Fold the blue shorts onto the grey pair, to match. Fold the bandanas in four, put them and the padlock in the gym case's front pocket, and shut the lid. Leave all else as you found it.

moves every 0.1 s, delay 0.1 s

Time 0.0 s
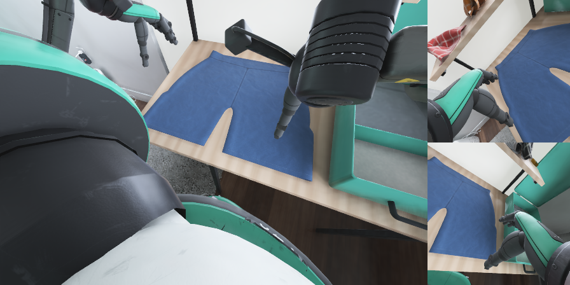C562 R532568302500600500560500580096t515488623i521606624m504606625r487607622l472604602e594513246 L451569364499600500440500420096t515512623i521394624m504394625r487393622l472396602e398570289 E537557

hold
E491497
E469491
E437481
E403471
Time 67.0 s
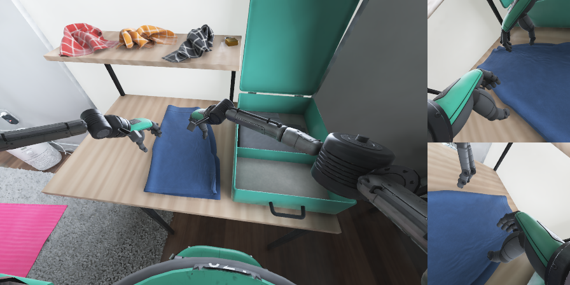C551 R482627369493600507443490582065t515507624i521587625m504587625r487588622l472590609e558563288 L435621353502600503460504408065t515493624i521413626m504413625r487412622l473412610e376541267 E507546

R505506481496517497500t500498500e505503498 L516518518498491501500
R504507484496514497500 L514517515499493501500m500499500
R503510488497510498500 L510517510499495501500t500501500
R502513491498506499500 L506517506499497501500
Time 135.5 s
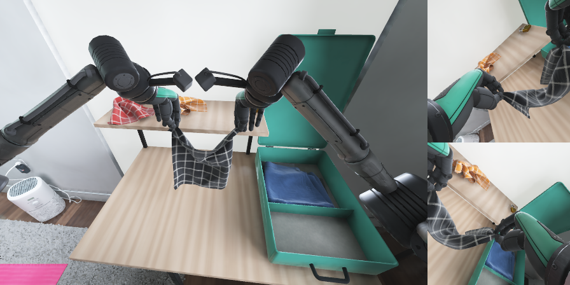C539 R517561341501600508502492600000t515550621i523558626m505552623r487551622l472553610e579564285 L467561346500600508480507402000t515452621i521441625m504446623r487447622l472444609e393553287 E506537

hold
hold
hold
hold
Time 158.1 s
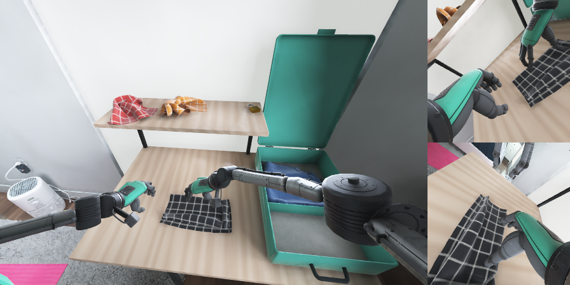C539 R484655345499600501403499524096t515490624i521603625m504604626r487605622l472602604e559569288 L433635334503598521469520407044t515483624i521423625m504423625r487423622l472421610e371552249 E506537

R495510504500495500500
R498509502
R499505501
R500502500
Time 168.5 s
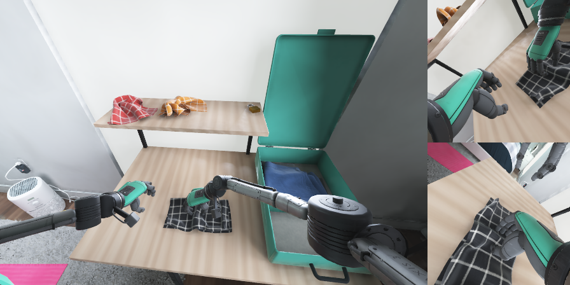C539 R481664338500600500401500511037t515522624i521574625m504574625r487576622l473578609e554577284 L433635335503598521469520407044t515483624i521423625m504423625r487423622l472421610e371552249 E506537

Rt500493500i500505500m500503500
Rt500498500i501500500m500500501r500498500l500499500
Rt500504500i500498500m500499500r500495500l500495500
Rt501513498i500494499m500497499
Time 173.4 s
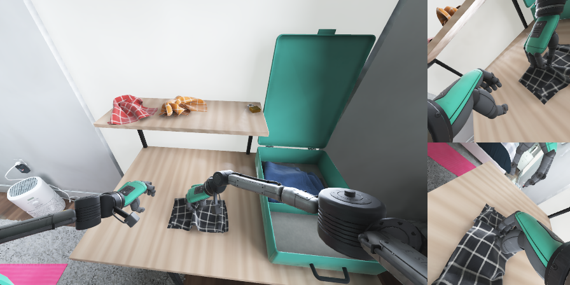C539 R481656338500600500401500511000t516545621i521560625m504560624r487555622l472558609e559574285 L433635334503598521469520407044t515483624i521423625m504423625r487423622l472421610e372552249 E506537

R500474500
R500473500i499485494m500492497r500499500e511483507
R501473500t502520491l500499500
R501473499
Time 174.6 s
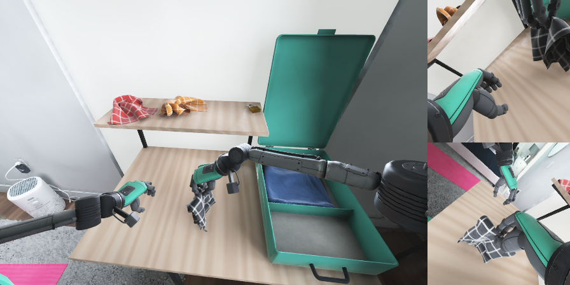C539 R490623334494600501401494511000t516546622i521560625m504560625r487554622l472556609e581557287 L433635334503598521469520407044t515483624i521423625m504423625r487423622l472421610e372552249 E506537

R525476491500500504500
R523477492500500504500
R519481493500500504500
R514486494
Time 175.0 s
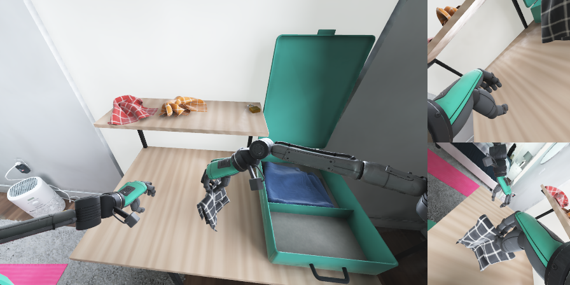C539 R500614331489599502401489511000t516546622i521560625m504560625r487554622l472556609e593554281 L433635334503598521469520407044t515483624i521423625m504423625r487423622l472421610e372552249 E506537

R509492496
R505496499499500501500
R501498500
hold
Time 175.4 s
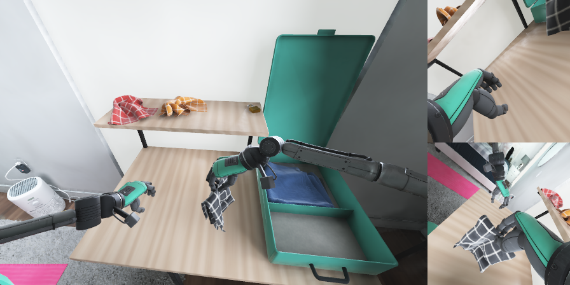C539 R503610329486599501402486511000t516546622i521560625m504560625r487554622l472556609e598554277 L433635334503598521469520407044t515483624i521423625m504423625r487423622l472421610e372552249 E506537

hold
hold
hold
hold
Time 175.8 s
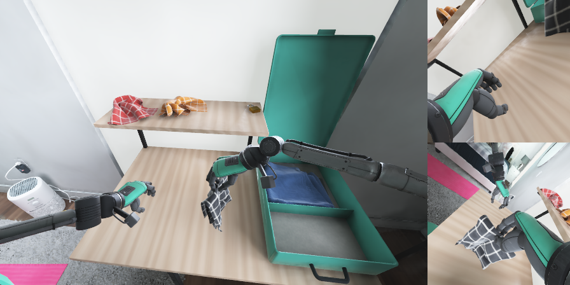C539 R503610329486599501402486511000t516546622i521560625m504560625r487554622l472556609e598554277 L433635334503598521469520407044t515483624i521423625m504423625r487423622l472421610e372552249 E506537

hold
hold
hold
hold
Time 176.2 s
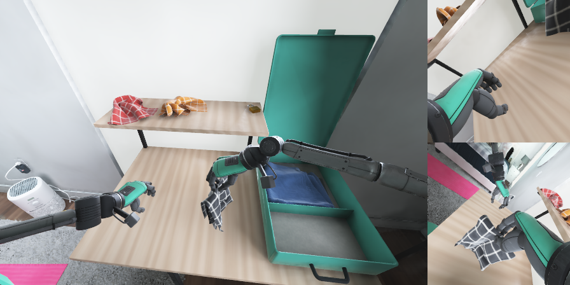C539 R503610329486599501402486511000t516546622i521560625m504560625r487554622l472556609e598554277 L433635334503598521469520407044t515483624i521423625m504423625r487423622l472421610e372552249 E506537

hold
hold
hold
hold
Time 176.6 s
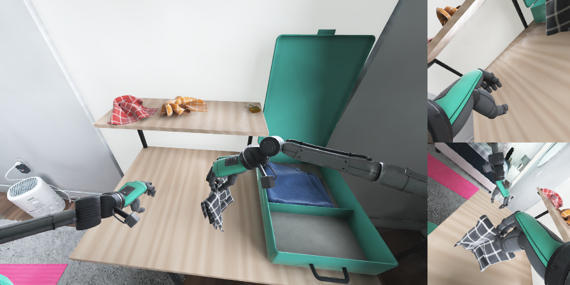C539 R503610329486599501402486511000t516546622i521560625m504560625r487554622l472556609e598554277 L433635334503598521469520407044t515483624i521423625m504423625r487423622l472421610e372552249 E506537

hold
hold
hold
hold
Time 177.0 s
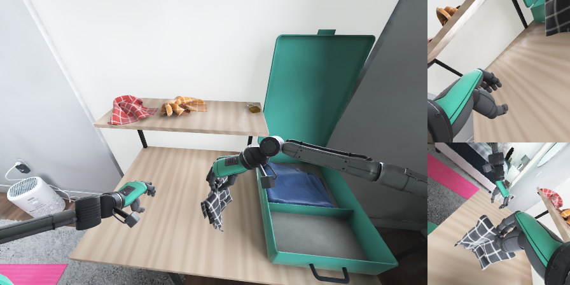C539 R503610329486599501402486511000t516546622i521560625m504560625r487554622l472556609e598554277 L433635334503598521469520407044t515483624i521423625m504423625r487423622l472421610e372552249 E506537

hold
hold
hold
hold
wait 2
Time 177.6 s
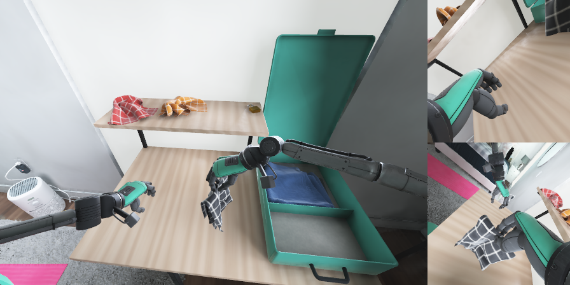C539 R503610329486599501402486511000t516546622i521560625m504560625r487554622l472556609e598554277 L433635334503598521469520407044t515483624i521423625m504423625r487423622l472421610e372552249 E506537

hold
R502499499
R504498499
R509495497500500499500
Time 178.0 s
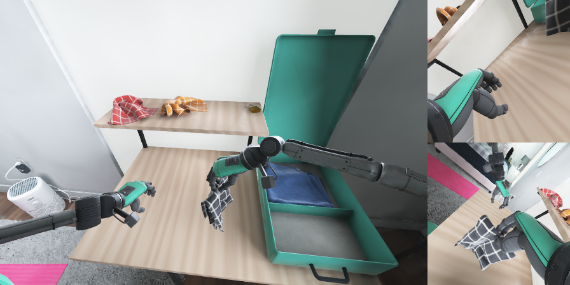C539 R504610329486599501402486511000t516546622i521560625m504560625r487554622l472556609e598554277 L433635334503598521469520407044t515483624i521423625m504423625r487423622l472421610e372552249 E506537

R515492496
R522489494500499498500e515490489
R527487492500499498500e518488486
R530485491500500498500e520487483
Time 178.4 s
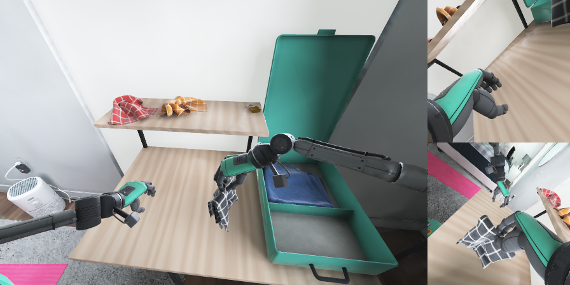C539 R511607327488599501401488511000t516546622i521560625m504560625r487554622l472556609e602552274 L433635334503598521469520407044t515483624i521423625m504423625r487423622l472421610e372552249 E506537

R532485491500500498500
R533485492499500497500
R533486492499500497500
R535488492
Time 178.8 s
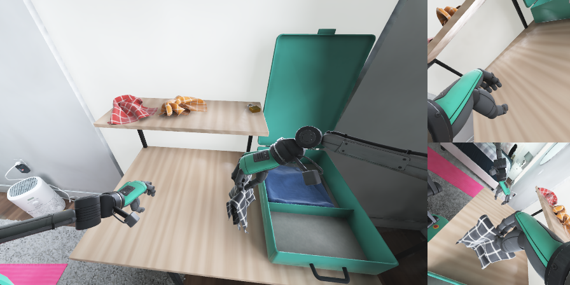C539 R524600323492600501401492511000t516546622i521560625m504560625r487554622l472556609e610547266 L433635334503598521469520407044t515483624i521423625m504423625r487423622l472421610e371552249 E506537

R537491492500500498500
R539495491
R540497492499499498500
R542499492499499498500
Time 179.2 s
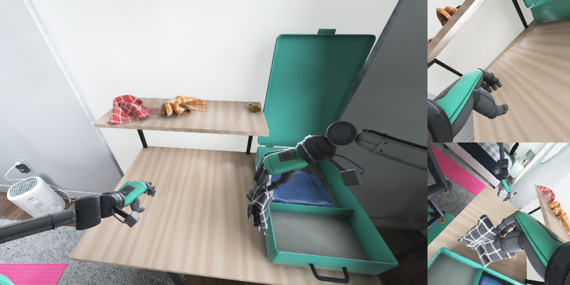C539 R540597319494600502401494511000t516546622i521560625m504560625r487554622l472556609e617544256 L433635334503598521469520407044t515483624i521423625m504423625r487423622l472421610e371552249 E506537

R542500493499500498500e510492477
R542500493500500498500
R542500493500500498500
R542500492499500498500
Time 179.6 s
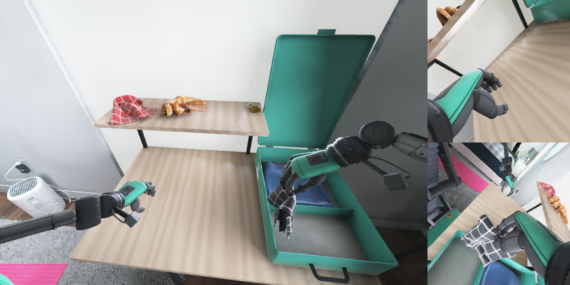C539 R557597316496600501401496510000t516546622i521560625m504560625r487554622l472556609e621542245 L433635334503598521469520407044t515483624i521423625m504423625r487423622l472421610e372552249 E506537

R542500493499500498500
R541501493499500498500
R540503493500500497500
R536506494500500497500
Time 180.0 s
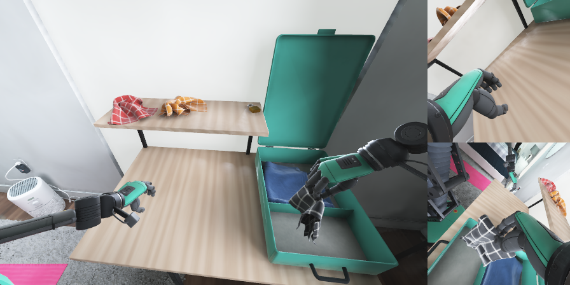C539 R575597313499600500401499510000t516546622i521560625m504560625r487554622l472556609e624540236 L433635334503598521469520407044t515483624i521423625m504423625r487423622l472421610e371552249 E506537

R533509496500500497500
R529513497499500497500
R526516497499500496500
R525518497499500496500
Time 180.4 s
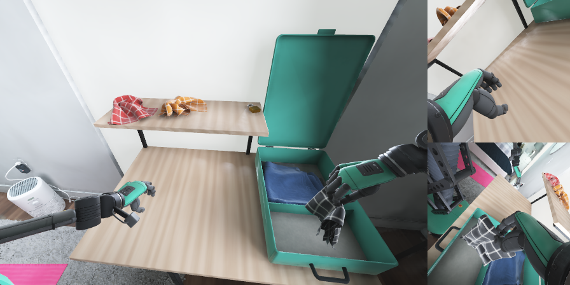C539 R588602311503600500401503511000t516546622i521560625m504560625r487554622l472556609e624540232 L433635334503598521469520407044t515483624i521423625m504423625r487423622l472421610e371552249 E506537

R524518498500500496500
R524518498500500496500
R524518497500500496500
R523517497499500496500
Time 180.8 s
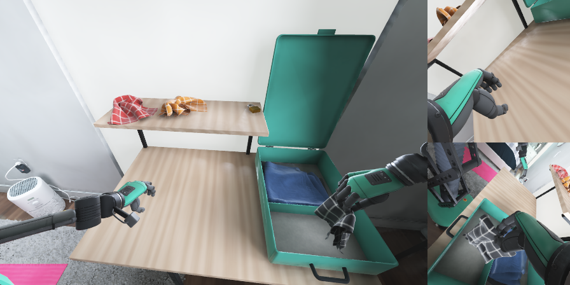C539 R599609310508600499401508511000t516546622i521560625m504560625r487554622l472556609e624540231 L433635334503598521469520407044t515483624i521423625m504423625r487423622l472421610e372552249 E506537

R522516498500500496500
R518514499500500497500
R514510499500500498500
R509506499
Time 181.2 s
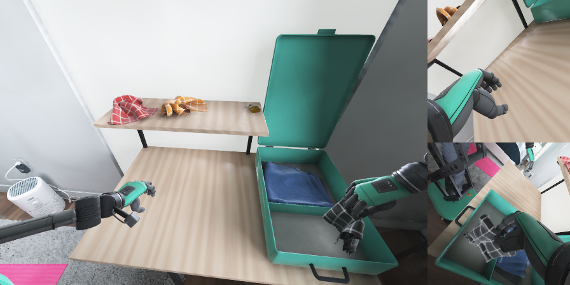C539 R607616309513599499401513511000t516546622i521560625m504560625r487554622l472556609e624541232 L433635334503598521469520407044t515483624i521423625m504423625r487423622l472421610e371552249 E506537

R505503499500500499500
hold
hold
hold
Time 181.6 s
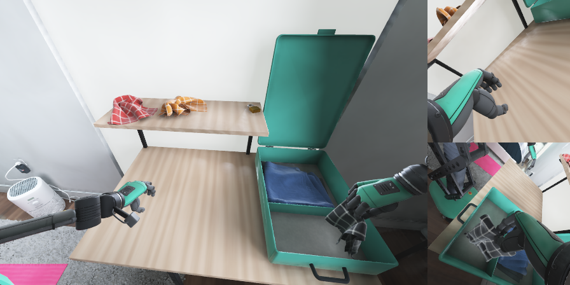C539 R609617308514599499402514511000t516546622i521560625m504560625r487554622l472556609e624542232 L433635334503598521469520407044t515483624i521423625m504423625r487423622l472421610e371552249 E506537

hold
hold
R499500500
hold
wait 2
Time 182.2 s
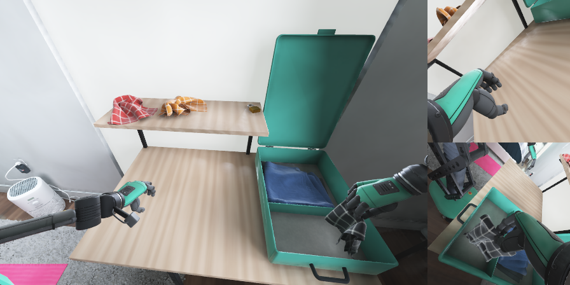C539 R609617308514599499402514511000t516546622i521560625m504560625r487554622l472556609e624542232 L433635334503598521469520407044t515483624i521423625m504423625r487423622l472421610e371552249 E506537

hold
hold
hold
hold
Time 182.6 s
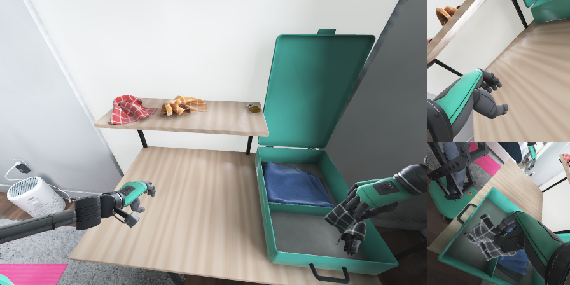C539 R609617308514599499402514511000t516546622i521560625m504560625r487554622l472556609e624542232 L433635334503598521469520407044t515483624i521423625m504423625r487423622l472421610e371552249 E506537

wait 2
R500499500
hold
R500500500
R501502500
R503505500500500499500
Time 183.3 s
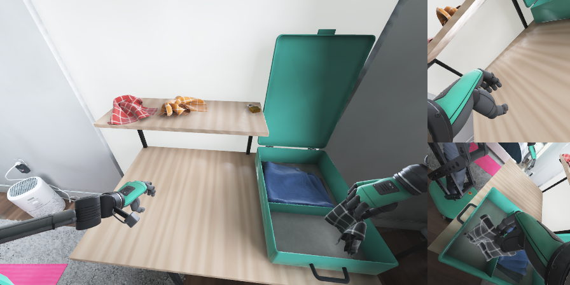C539 R609617308514599499402514511000t516546622i521560625m504560625r487554622l472556609e624542232 L433635334503598521469520407044t515483624i521423625m504423625r487423622l472421610e371552249 E506537

R505509499500500498500
R507514499500500498500
R509518499500500497500
R509521499499500497500
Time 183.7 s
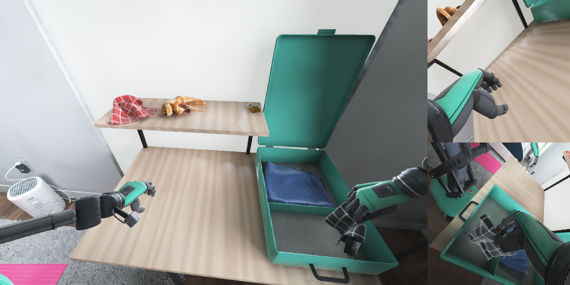C539 R611621308516599499402516511000t516546622i521560625m504560625r487554622l472556609e624543233 L433635334503598521469520407044t515483624i521423625m504423625r487423622l472421610e372552249 E506537

R507523498499500497500e499501507
R503522499500500497500e499502507
R497520501500500497500
R490519500
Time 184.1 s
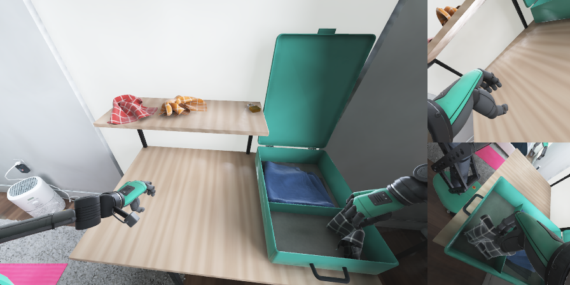C539 R614629308520598498403520511000t516546622i521560625m504560625r487554622l472556609e623543235 L433634334503598521469520407044t515483624i521423625m504423625r487423622l472421610e371551249 E506537

R484518501500500498500
R481518501500500498500
R480518501500500498500
R480518502500500498500
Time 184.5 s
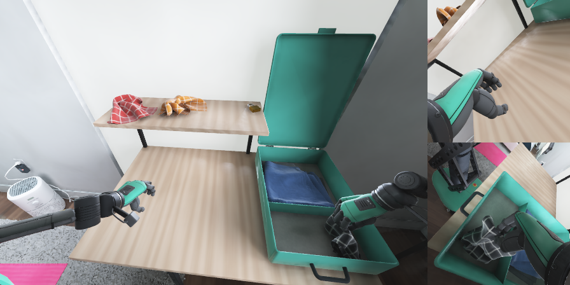C539 R608637308523597497403523511000t516546622i521560625m504560625r487554622l472556609e623546238 L433634334503598521469520407044t515483624i521423625m504423625r487423622l472421610e371551249 E506537

R480517502
R479516502500500499500
R478515501
R476513502
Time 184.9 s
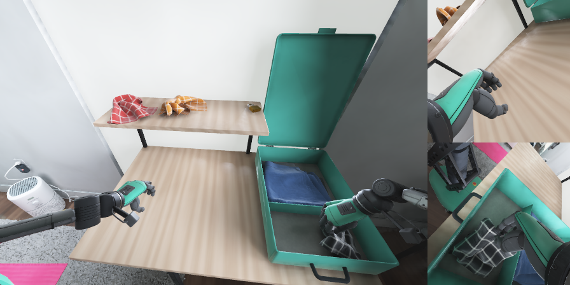C539 R600645309525597497404525511000t516546622i521560625m504560625r487554622l472556609e621549242 L433634334503598521469520407044t515483624i521423625m504423625r487423622l472421610e371551249 E506537

R476512502
R476511502
R476510503501500501500
R475509502
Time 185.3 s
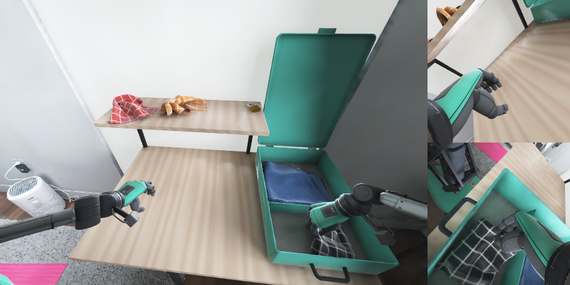C539 R590650310525597497404525511000t516546622i521560625m504560625r487554622l472556609e619552246 L433634334503598521469520407044t515483624i521423625m504423625r487423622l472421610e371551249 E506537

R475508502501500502500
R475508502500500503500
R475507503500500504500e493505510
R476506502500500504500
